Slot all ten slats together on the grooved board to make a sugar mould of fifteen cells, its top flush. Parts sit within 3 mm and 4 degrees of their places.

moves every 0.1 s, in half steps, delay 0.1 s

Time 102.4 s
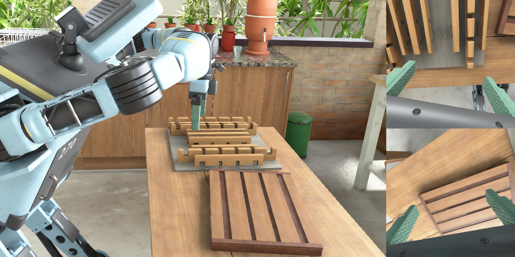C522 R510599516501600500516500599110e473557449 L510619615500600500484500401110e446566657

hold
B500502504
B500507513
B500513527
B500520540
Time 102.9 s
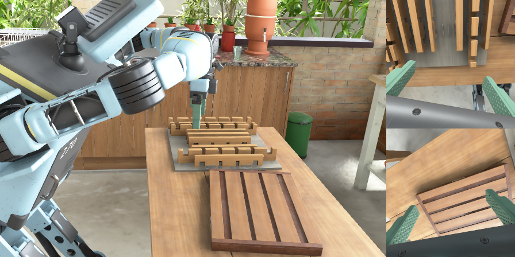C522 R510599520501600501514499599110e474557451 L508619620500600501486501401110e444566659

B499526551
B499530559
B499532565
B498534569
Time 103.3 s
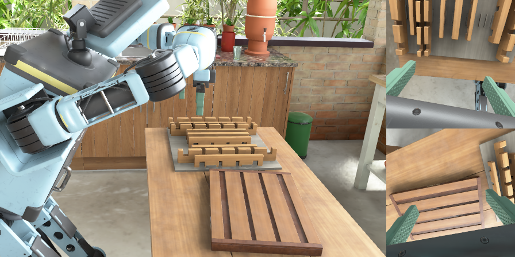C522 R510600551500600501497500600110e485557474 L493619649500600500502500400110e425566675

B498534569
B498533567
B499531562
B499527554
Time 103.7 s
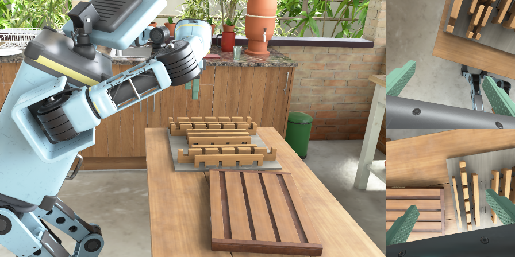C522 R503600589500600500477500597110e494557509 L466619682500600500523500403110e394566694

B499522544
B500516533
B500509520
B500504509
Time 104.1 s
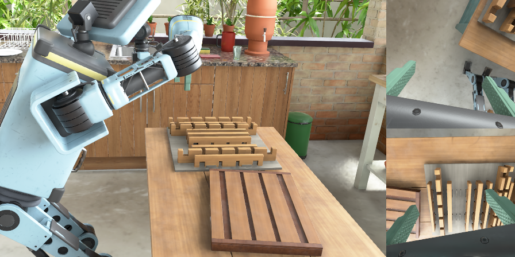C522 R495599611501600500465500594110e496557533 L446619698500600500534500406110e371566702

B502504510
B506509522
B510516537
B512523551
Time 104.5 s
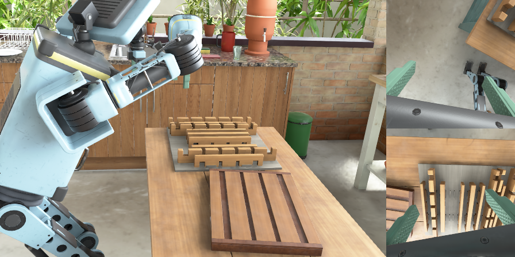C522 R493599619500600501461499592110e497557541 L440619703500600501539501408110e365566704

B514528561
B516530568
B517532572
B516532573
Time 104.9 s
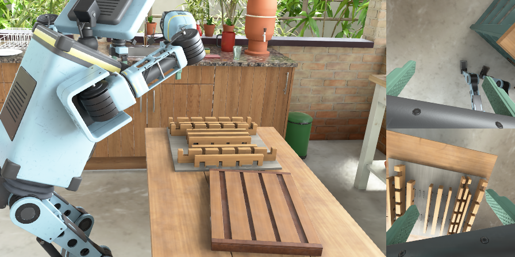C522 R481599651500600501444500583110e500557572 L413619724500600500556500417110e341566710

B515531570
B514529565
B513525556
B511519545
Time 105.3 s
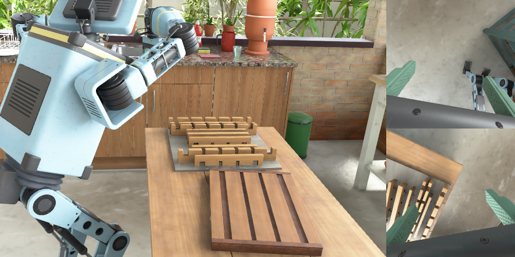C522 R461600683500600500428500570110e496557611 L380619741500600500571500430110e312566712

B507513531
B504507517
hold
hold
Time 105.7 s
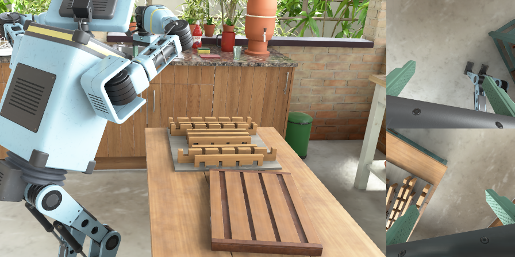C522 R451599694500600500423500564110e491557628 L366619745500600500577500436110e297566710

hold
hold
hold
hold
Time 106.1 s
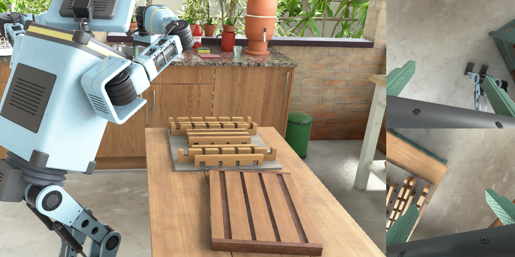C522 R452599694500600501423500564110e491557628 L367619745500600500577500436110e298566710

R502500500500502500500
R504500500500504500500
R506502502500510500500
R510502505500516500500
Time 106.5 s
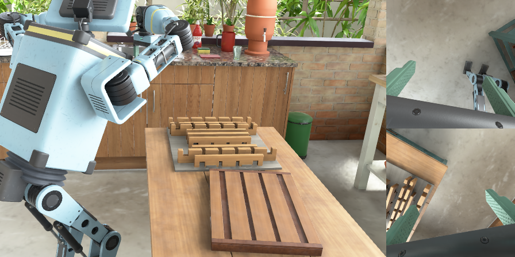C522 R452600694500600501425500566110e491557628 L367619745500600500577500436110e298566710

R514504507502522502500
R516504507502526502500e508510500
R520506507502530502500e510512501
R522506509500536502500e510512497
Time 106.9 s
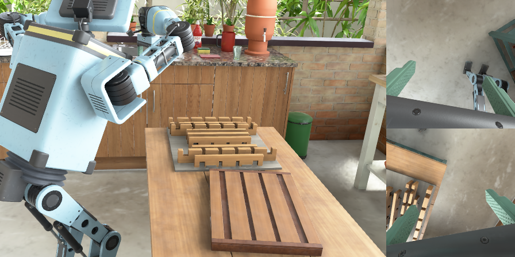C522 R455600695499600502437498578110e492558628 L367619745500600500577500436110e298566710

R525508509500542502500e510512497
R529510510502546502500e512512497
R533510512502550502500e512512497
R535512512500554504500e512514497
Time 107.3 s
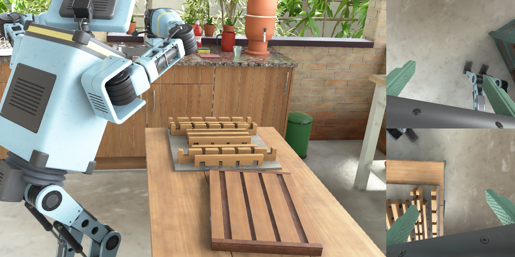C522 R461602697498600503465497594110e495560627 L366619745500600500577500436110e298566710

R537514510500556504500e514516497
R541516510500560502500e514516495
R543516511500564502500e514518495
R544520509500568504500e516520495
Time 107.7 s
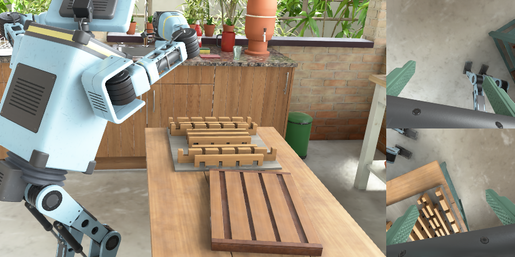C522 R470605700497600504509496600110e497564627 L367619745500600500577500436110e298566710

R548518509500570504500e517516491
R550522507498572504500e514516493
R552524505498572504500e516520493
R552524503498574502500e517520491
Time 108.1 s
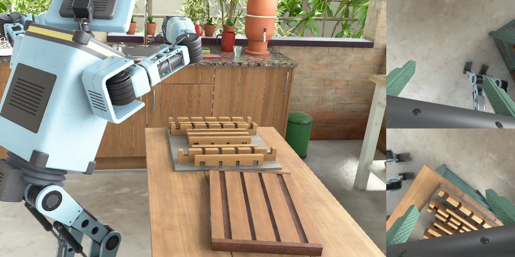C522 R480610701496600505558499581110e501567625 L367619745500600500577500436110e298566710

R554524501498576502500e517520491
R554528499498576504500e516520493
R554528499498576504500e517522491
R554530497496576502500e512520493
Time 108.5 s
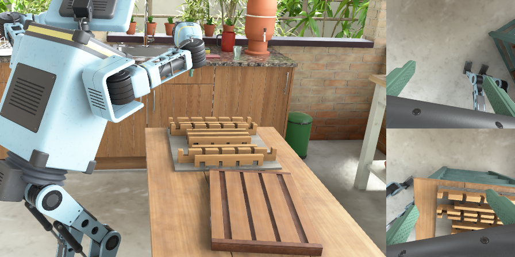C522 R492615702496600506593502537110e504572623 L367619745500600500577500436110e298565710

R552528495496574502500e513520491
R552530493496574502500e513520491
R553530491496572502500e513520489
R551528489498570502500e515516491
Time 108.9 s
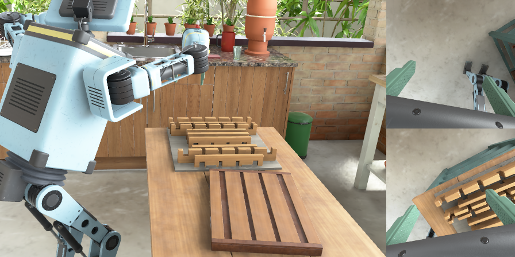C522 R503622700496600505598504482110e507577622 L367619745500600500577500436110e298565710

R549532487496568500500e513518489
R547526487496564500500e511518491
R543528486496560500500
R541528486496558500500
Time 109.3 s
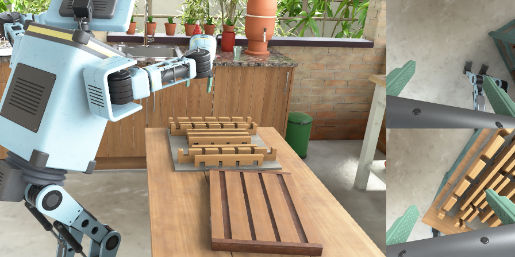C522 R514628698498600503578504437110e510580619 L367619745500600500577500436110e298565710

R539524486498554500500
R535522486498550500500
R533522486498546498500
R529520486496540498500
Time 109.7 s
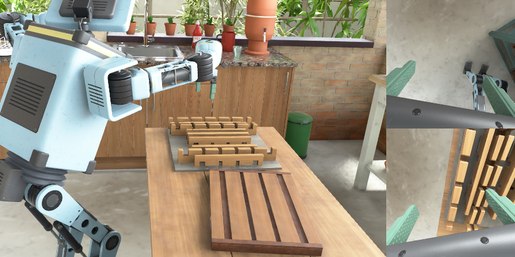C522 R522633695499600502547503412110e512583617 L367619745500600500577500436110e298565710

R525518487496536500500
R521514489498530500500e506518496
R519512491500526498500e506512494
R514510493498520498500e502508496
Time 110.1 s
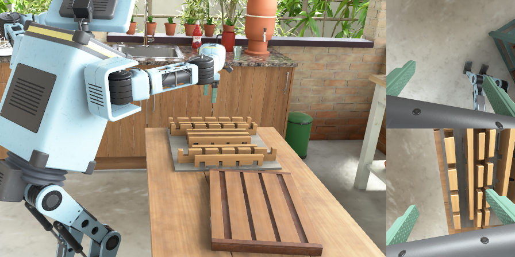C522 R527637692499600500523501403110e513586616 L366619745500600500577500436110e298566710

R510504497500514500500e502502498
R504510496498510500500
hold
R500500500500500500500
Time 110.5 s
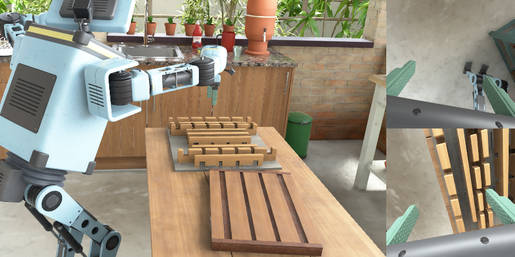C522 R529638691500600500513500401110e513587616 L367619745500600500577500436110e298566710

hold
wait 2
R500512498500500500460
R500524498500500500460
R500534498500500500460
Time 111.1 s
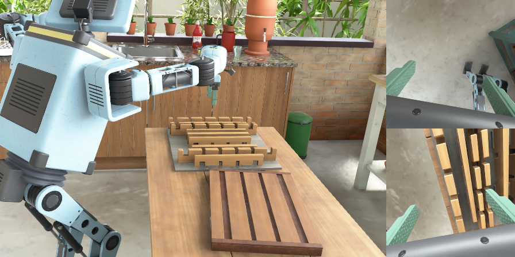C522 R529639691500600500513500401103e514587615 L366619745500600500577500436110e298566710

R500538500500500500460
R500536500500500500460
R500532500500500500472
R500526500
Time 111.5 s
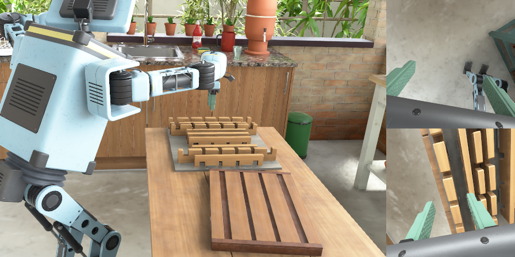C522 R529647691500600500513500401046e514591615 L367619745500600500577500436110e298566710

R502522498
R500512498
R500504500
hold
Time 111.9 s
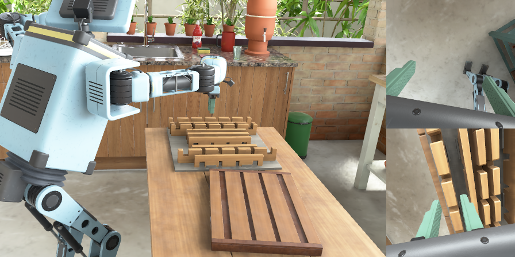C522 R530652690500600500513500401032e514594615 L367619745500600500577500436110e298566710

hold
R498528502
R496558502
R498576500
R500572500
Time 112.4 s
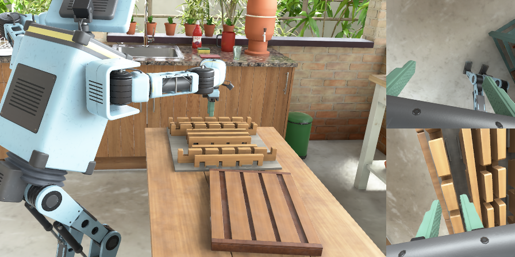C522 R529658691500600500513500401032e513597616 L366619745500600500577500436110e298566710

R500554500
R500532500
R500514500
hold
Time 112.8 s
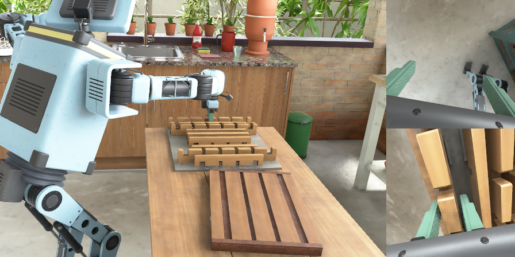C522 R529669691500600500513500401032e512603617 L367619745500600500577500436110e298566710

hold
R500500500500500498468
hold
R500500500500500500500
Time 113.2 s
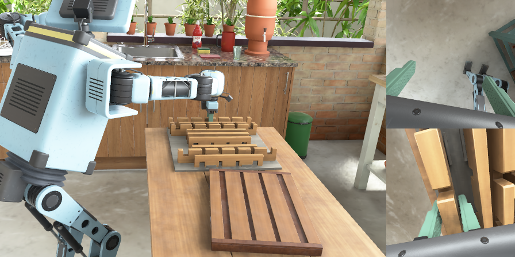C522 R529670691501600500513500401020e512603616 L367619745500600500577500436110e298566710

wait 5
R500500498
hold
hold
hold
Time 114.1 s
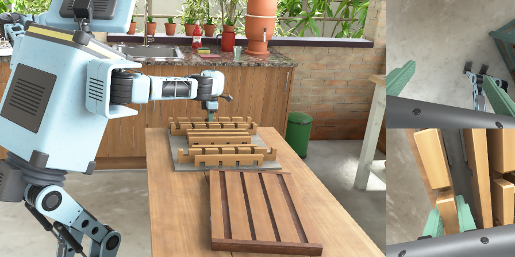C522 R529670691501600500513500401020e512603616 L367619745500600500577500436110e298566710

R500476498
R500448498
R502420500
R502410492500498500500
